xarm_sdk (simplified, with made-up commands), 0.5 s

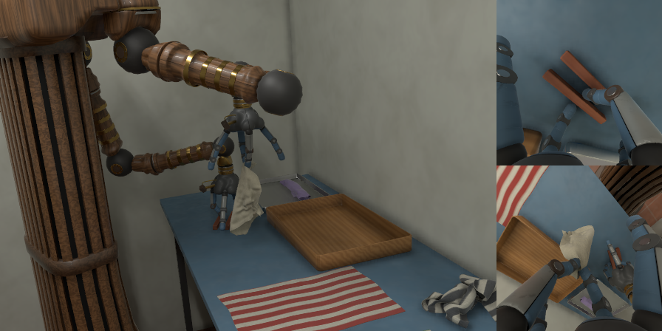R 407 -275 304, 0 1 -100, 42 91 1, 0, tips 0 -9 180, 119 0 176, 0 11 180, -119 0 176. L 495 -27 21, 0 0 -100, -67 74 0, 25, tips 0 22 179, 144 0 159, 0 -22 178, -144 0 159. Base. Camera -579 -1548 725, 59 76 -26, 77 -63 -8
right.set_servo_cartesian([407.2, -275.2, 303.6, 179.7, -0.4, 155.4])
right.set_gripper_position(0)
right.move_thumb(0.0, -8.8, 180.4)
right.move_index(119.1, -0.1, 175.5)
right.move_middle(0.0, 10.7, 180.2)
right.move_ring(-118.8, 0.0, 176.1)
left.set_servo_cartesian([495.1, -27.2, 21.0, -180.0, 0.0, -138.1])
left.set_gripper_position(108)
left.move_thumb(0.0, 22.2, 178.9)
left.move_index(144.4, 0.0, 159.1)
left.move_middle(-0.2, -22.1, 178.3)
left.move_ring(-143.9, -0.2, 159.0)
base.move(0.0, 0.0, 0.0)

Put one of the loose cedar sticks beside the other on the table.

right.set_servo_cartesian([419.9, -260.8, 308.8, 179.7, -0.4, 155.4])
right.move_thumb(0.0, 0.1, 175.5)
right.move_index(119.0, -0.1, 175.6)
right.move_middle(0.1, -1.9, 173.4)
right.move_ring(-118.1, 0.0, 176.2)
left.set_servo_cartesian([507.2, 0.4, 86.3, -180.0, 0.0, -142.0])
left.set_gripper_position(112)
left.move_thumb(0.0, 22.1, 178.5)
left.move_index(145.5, 0.0, 157.1)
left.move_middle(-0.2, -23.1, 179.3)
left.move_ring(-144.9, -0.3, 158.1)
base.move(-0.3, -0.1, 0.0)
